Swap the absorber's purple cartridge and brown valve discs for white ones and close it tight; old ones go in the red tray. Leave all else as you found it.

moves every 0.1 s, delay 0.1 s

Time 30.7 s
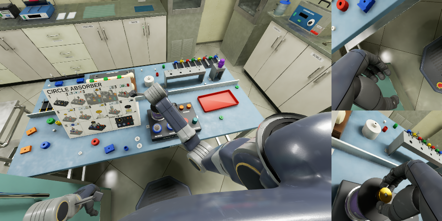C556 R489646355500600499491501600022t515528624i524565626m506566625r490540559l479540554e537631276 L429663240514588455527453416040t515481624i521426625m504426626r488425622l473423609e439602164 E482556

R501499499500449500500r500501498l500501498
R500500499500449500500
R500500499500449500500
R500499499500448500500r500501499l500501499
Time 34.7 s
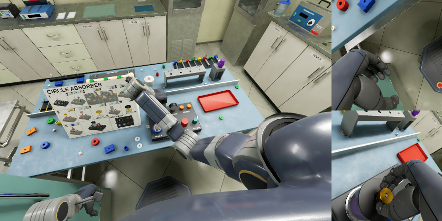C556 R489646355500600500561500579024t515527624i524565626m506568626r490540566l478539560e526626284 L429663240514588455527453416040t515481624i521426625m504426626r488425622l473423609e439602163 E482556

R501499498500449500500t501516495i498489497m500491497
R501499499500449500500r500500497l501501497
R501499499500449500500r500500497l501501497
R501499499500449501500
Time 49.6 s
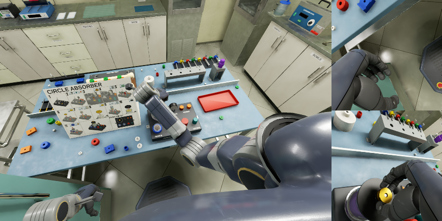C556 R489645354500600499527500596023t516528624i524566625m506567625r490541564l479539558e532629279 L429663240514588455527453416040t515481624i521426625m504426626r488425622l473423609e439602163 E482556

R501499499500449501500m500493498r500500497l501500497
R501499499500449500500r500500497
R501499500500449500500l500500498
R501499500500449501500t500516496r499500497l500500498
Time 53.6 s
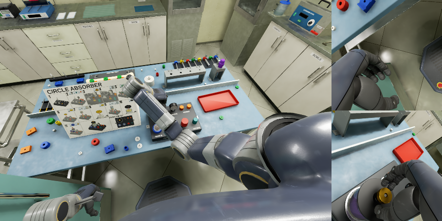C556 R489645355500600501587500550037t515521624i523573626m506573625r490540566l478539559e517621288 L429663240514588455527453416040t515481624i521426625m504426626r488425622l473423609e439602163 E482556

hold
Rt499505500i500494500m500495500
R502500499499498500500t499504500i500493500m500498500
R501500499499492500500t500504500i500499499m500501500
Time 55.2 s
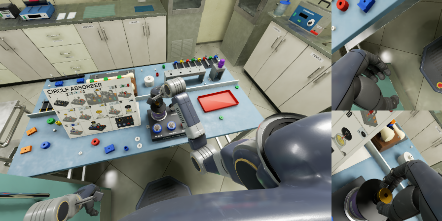C556 R489645355500600500428500569022t515528624i524564625m506566625r490541558l479540552e538631278 L429663240514588455527453416040t515481624i521426625m504426626r488425622l473423609e439602164 E482556

R501498499500451500500r500501499l500501499
R500498499500458501500
R500498499500476501500
R501498499500492500500r499501499l500501499
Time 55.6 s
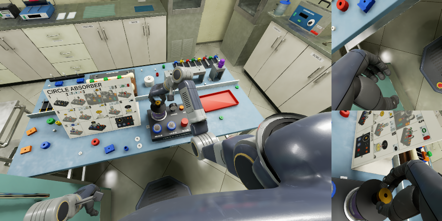C556 R489644354500600500402500519022t516528624i524564625m506566625r490542557l478541552e538627288 L429663240514588455527453416040t515481624i521426625m504426626r488425622l473423609e439602163 E482556

Rt501516496m500494498
Rt501512497i499493498m500496499r499501499
hold
R500500499
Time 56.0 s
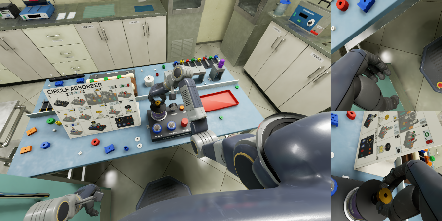C556 R489644355500600500402500518023t515528624i524564625m506566625r489543556l478542551e538626289 L429663240514588455527453416040t515481624i521426625m504426626r488425622l473423609e439602163 E482556

Rm500495498
hold
hold
R500499499
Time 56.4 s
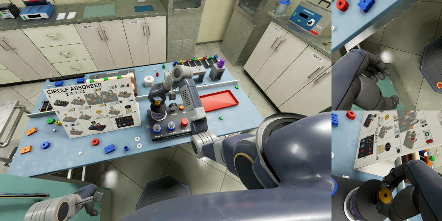C556 R489644354500600500402500518023t515528624i524564625m506566625r489543556l478542551e538626289 L429663240514588455527453416040t515481624i521426625m504426626r488425622l473423609e439602163 E482556

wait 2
R500492499
R500486500
R501486504500501500500
R503490511500502500500
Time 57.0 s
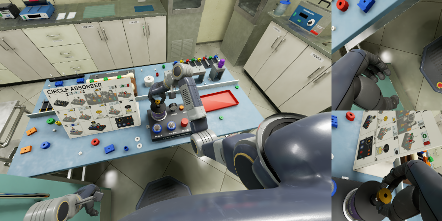C556 R489641355500600500402500518023t515528624i524564625m506566625r489543556l478542551e538625291 L429663240514588455527453416040t515481624i521426625m504426626r488425622l473423609e439602163 E482556

R506499523500504500500
R509509532500505500500
R509520536500505500500
R509529536501505500500t501514496i498492498m500494498
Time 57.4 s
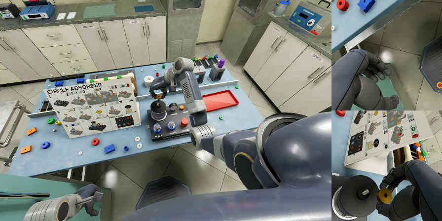C556 R492642366500600499403501524023t515528624i524564625m506566625r489543556l478542551e538621298 L429663240514588455527453416040t515481624i521426625m504426626r488425622l473423609e439602163 E482556

R508536532501505500500t501516496i498491498
R507541527501505500500t502517495m500493498
R506545520501506500500i499490497m500493497
R504546515501506500500
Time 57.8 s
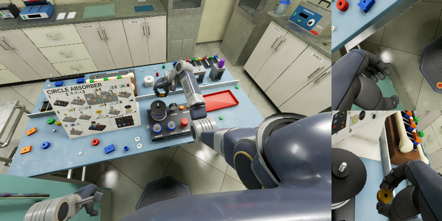C556 R495659379500600499405501531022t515528624i524565626m506566625r489543556l478542551e538619301 L429663240514588455527453416040t515481624i521426625m504426626r488425622l473423609e439602163 E482556

R503543510501505500500
R502538505501504500500
R501530502
R500522500501501500500
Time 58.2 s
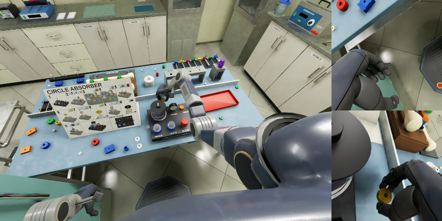C556 R496677383500600499407501538022t515528624i525564626m506566625r489543556l478542551e537617303 L429663240514588455527453416040t515481624i521426625m504426626r488425622l473423609e439602163 E482556

R500514499
R500509498t502513496i498493498m500495498
Rt501504499i499498499m500498499
R500500499500501501500t500499500i500501500m500501500
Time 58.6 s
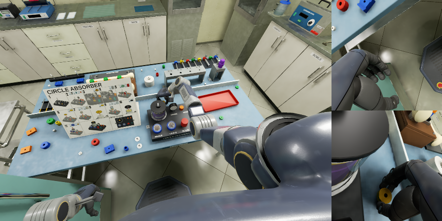C556 R496683384500600500408501538023t515528624i524564626m506566625r489543556l478542551e537617303 L429663240514588455527453416040t515481624i521426625m504426626r488425622l473423609e439602163 E482556

Rt500498500i500502500m500502500
Rt500497500i500503500m500503500
Rt500496500i500504500m500504500
Rt500496500i500506500m500504500r500500503l501498504
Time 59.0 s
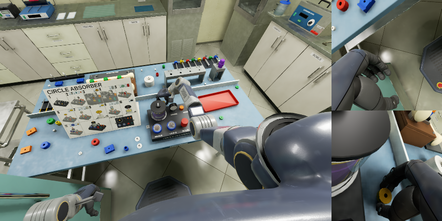C556 R496683384500600500408500539029t515524624i524567626m506569625r489543556l478542551e537617303 L429663240514588455527453416040t515481624i521426625m504426626r488425622l473423609e439602163 E482556

Rr500499504l500499503
R501498499r501498507l501498505
R501493499r500499504l500499503
R500485499r500501503l500500503
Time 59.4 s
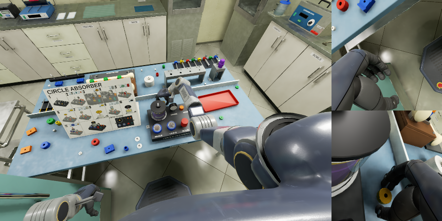C556 R496682384500600500408500539036t515521624i524573626m506572625r490541562l478540555e537618303 L429663240514588455527453416040t515481624i521426625m504426626r488425622l473423609e439602163 E482556

R500474498500502500500r500500502l500500502
R500465497500504499500r500500502
R499458493500509499500l501500501
R498454488500513500500r500499501l501500501
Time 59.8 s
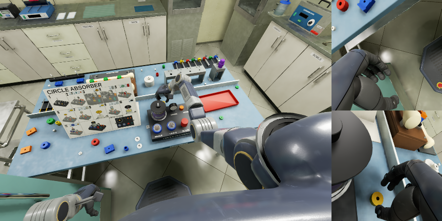C556 R496670383500600500410500543037t515521624i524573626m506572625r490541564l478540558e537621299 L429663240514588455527453416040t515481624i521426625m504426626r488425622l473423609e439602163 E482556

R497454482500515500500r500499501
R496455478500516500500t500501500i499499500r500499501l500499501
R494459472500516500500t501506499i499496499m500498499
R493463468499516500500t500501500i500499500m500501500
